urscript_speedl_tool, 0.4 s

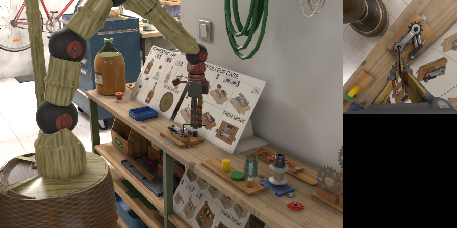R 90 618 1563, 0 100 -1, 23 1 97, 3. Base. Camera 708, 0 35 94, 100 1 0

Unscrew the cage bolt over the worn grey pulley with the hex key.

speedl(in_tool([0.030, 0.084, 0.001, 0.01, 0.02, -1.75]), a=5)
rq_move(255)
set_base([0.000, 0.000, 0.000])
